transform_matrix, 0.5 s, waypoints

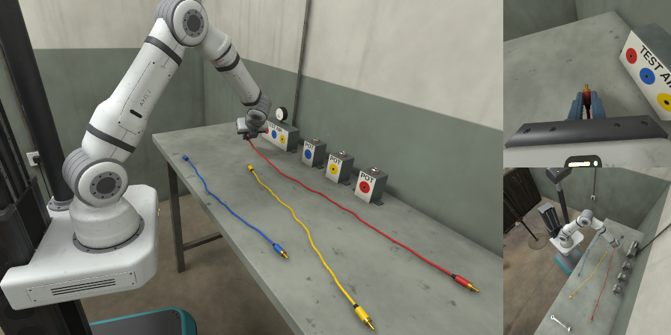R 521 407 61, 2 69 -73, 100 -1 1, 14. Base. Camera 242 -630 494, 25 85 -47, 97 -26 5
matrix: 0.000 1.000 0.015 0.521 0.726 -0.010 0.688 0.407 0.688 0.011 -0.726 0.061; gripper: 0.014
base: 0.000 0.000 0.000

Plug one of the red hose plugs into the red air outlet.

matrix: 0.377 0.843 0.384 0.534 0.650 -0.536 0.538 0.444 0.660 0.047 -0.750 0.071; gripper: 0.000
base: 0.001 0.000 0.000
